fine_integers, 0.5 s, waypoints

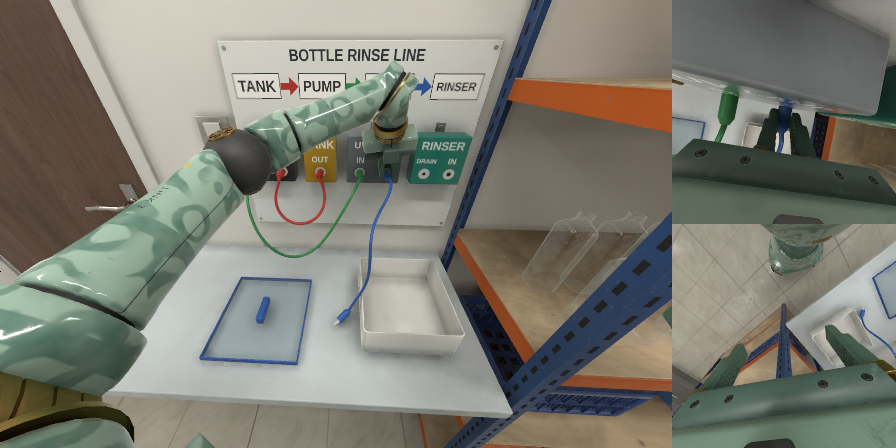R 306 -162 1274, 0 0 -100, 0 100 0, 110. L 692 193 1170, 46 7 -89, 42 -89 15, 17. Base. Head 29 34. Camera 141 41 1390, 73 40 -56, 48 -88 0
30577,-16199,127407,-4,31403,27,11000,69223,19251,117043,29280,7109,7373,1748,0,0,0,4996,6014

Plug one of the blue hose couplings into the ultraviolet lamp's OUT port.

30905,-16078,127352,-4,31426,14,11000,69066,19062,116869,29229,7046,7482,43,75,14,1,4975,6011
